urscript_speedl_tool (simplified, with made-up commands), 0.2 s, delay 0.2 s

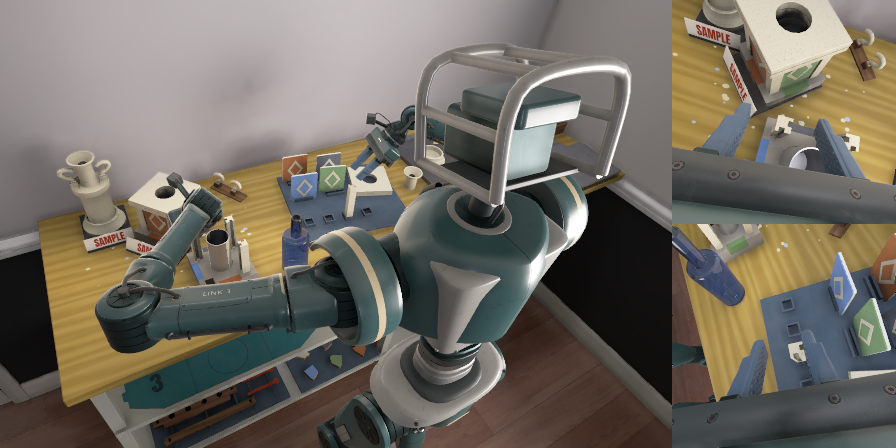R 131 769 999, -61 76 -20, -29 2 96, 38. L -290 787 776, -36 76 54, 83 0 56, 70. Base. Camera 968, 6 70 71, 100 -9 0

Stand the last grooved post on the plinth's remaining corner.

right: speedl(in_tool([-0.023, 0.004, 0.036, 0.00, 0.00, 0.00]), a=5)
right: rq_move(166)
left: speedl(in_tool([0.000, 0.000, 0.000, 0.00, 0.00, 0.00]), a=5)
left: rq_move(93)
set_base([0.000, 0.000, 0.00])
